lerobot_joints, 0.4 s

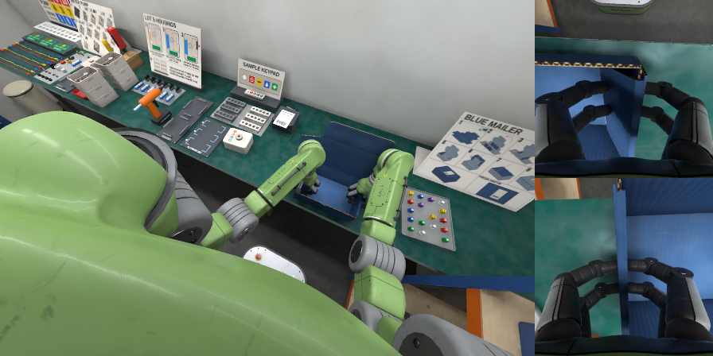R joints -2 1 51 48 125 142 36, 499 -183 41, -18 0 -98, -1 100 0, 4, tips 18 -10 129, 18 10 130, -18 10 130, -18 -10 130. L joints -20 -19 63 58 45 -124 -25, 458 53 40, 3 -4 -100, -2 100 -4, 34, tips 18 25 129, 18 -25 129, -18 -24 129, -18 24 129. Torso joints 732. Base. Camera 87 31 759, 42 22 -88, 46 -89 0
{"right_j1.pos": -1.7, "right_j2.pos": 0.6, "right_j3.pos": 50.9, "right_j4.pos": 48.0, "right_j5.pos": 125.2, "right_j6.pos": 141.6, "right_j7.pos": 35.9, "right_grip.pos": 3, "right_thumb_x.pos": 17.9, "right_thumb_y.pos": -10.3, "right_thumb_z.pos": 129.4, "right_index_x.pos": 18.4, "right_index_y.pos": 10.0, "right_index_z.pos": 129.6, "right_middle_x.pos": -18.4, "right_middle_y.pos": 10.4, "right_middle_z.pos": 129.9, "right_ring_x.pos": -18.4, "right_ring_y.pos": -10.2, "right_ring_z.pos": 130.2, "left_j1.pos": -20.2, "left_j2.pos": -18.9, "left_j3.pos": 63.2, "left_j4.pos": 57.6, "left_j5.pos": 44.5, "left_j6.pos": -123.9, "left_j7.pos": -25.1, "left_grip.pos": 27, "left_thumb_x.pos": 18.4, "left_thumb_y.pos": 25.1, "left_thumb_z.pos": 129.3, "left_index_x.pos": 18.4, "left_index_y.pos": -24.8, "left_index_z.pos": 129.2, "left_middle_x.pos": -18.4, "left_middle_y.pos": -24.0, "left_middle_z.pos": 129.1, "left_ring_x.pos": -18.4, "left_ring_y.pos": 24.0, "left_ring_z.pos": 128.9, "t1.pos": 731.6, "forward.pos": 0.0, "left.pos": 0.0, "turn_left.pos": 0.0}

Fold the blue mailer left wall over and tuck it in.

{"right_j1.pos": -1.5, "right_j2.pos": 1.2, "right_j3.pos": 49.8, "right_j4.pos": 47.6, "right_j5.pos": 125.6, "right_j6.pos": 140.8, "right_j7.pos": 36.4, "right_grip.pos": 0, "right_thumb_x.pos": 18.3, "right_thumb_y.pos": 4.7, "right_thumb_z.pos": 118.0, "right_index_x.pos": 18.4, "right_index_y.pos": -15.3, "right_index_z.pos": 110.9, "right_middle_x.pos": -18.4, "right_middle_y.pos": -16.4, "right_middle_z.pos": 109.2, "right_ring_x.pos": -18.4, "right_ring_y.pos": 16.5, "right_ring_z.pos": 110.4, "left_j1.pos": -20.2, "left_j2.pos": -18.2, "left_j3.pos": 63.1, "left_j4.pos": 56.6, "left_j5.pos": 44.3, "left_j6.pos": -124.7, "left_j7.pos": -24.8, "left_grip.pos": 13, "left_thumb_x.pos": 18.4, "left_thumb_y.pos": 17.5, "left_thumb_z.pos": 127.5, "left_index_x.pos": 18.4, "left_index_y.pos": -13.1, "left_index_z.pos": 126.0, "left_middle_x.pos": -18.4, "left_middle_y.pos": -12.1, "left_middle_z.pos": 126.1, "left_ring_x.pos": -18.4, "left_ring_y.pos": 11.9, "left_ring_z.pos": 126.0, "t1.pos": 731.1, "forward.pos": 0.0, "left.pos": 0.1, "turn_left.pos": 0.0}
